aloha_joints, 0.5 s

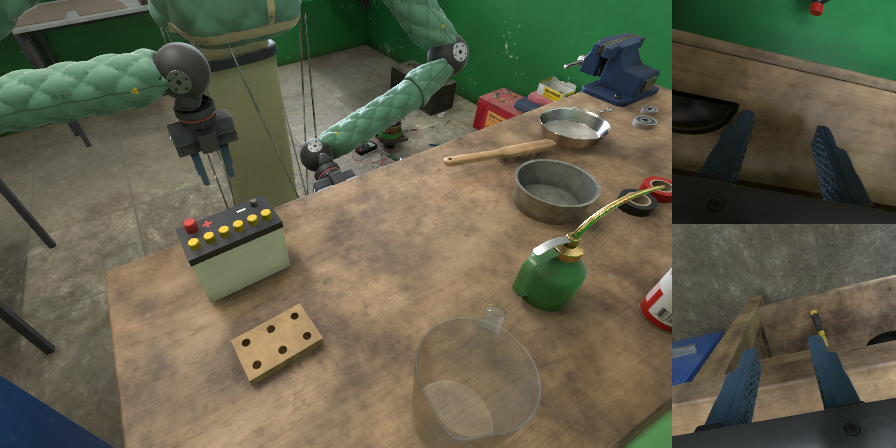R joints 41 59 -65 136 60 -94 71, 489 -228 951, 0 1 -100, 0 100 1, 40. L joints 30 35 -91 112 -43 -81 99, 570 42 765, 94 0 -33, 0 100 1, 48. Torso joints 821. Base. Camera 1150 -291 1396, -64 31 -70, 48 88 -5
[0.521, 0.610, -1.586, 1.957, -0.742, -1.410, 1.726, 0.44, 0.714, 1.026, -1.132, 2.375, 1.048, -1.634, 1.236, 0.37, 0.821, 0.000, 0.000, 0.000]

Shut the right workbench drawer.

[0.466, 0.636, -1.618, 2.083, -0.760, -1.503, 1.680, 0.54, 0.715, 1.026, -1.132, 2.373, 1.050, -1.633, 1.234, 0.37, 0.821, 0.000, 0.000, 0.000]
